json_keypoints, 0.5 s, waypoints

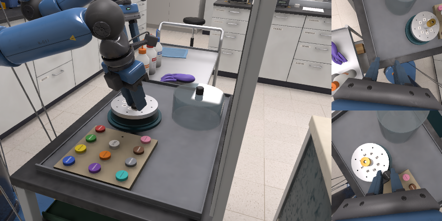R 509 -170 99, 23 29 -93, 79 -61 0, 24. L 448 133 158, 27 -22 -94, -62 -78 0, 40. Base. Camera 591 -760 417, -1 87 -50, 100 5 6
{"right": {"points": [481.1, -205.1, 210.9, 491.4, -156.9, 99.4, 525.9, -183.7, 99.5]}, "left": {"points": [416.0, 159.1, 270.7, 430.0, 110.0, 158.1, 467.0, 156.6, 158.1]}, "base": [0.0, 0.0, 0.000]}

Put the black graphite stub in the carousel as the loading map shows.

{"right": {"points": [521.7, -153.7, 203.5, 526.5, -105.4, 92.2, 559.5, -123.4, 92.1]}, "left": {"points": [416.5, 159.4, 270.5, 430.4, 110.1, 157.9, 467.5, 156.8, 157.9]}, "base": [0.0, -0.1, 0.000]}
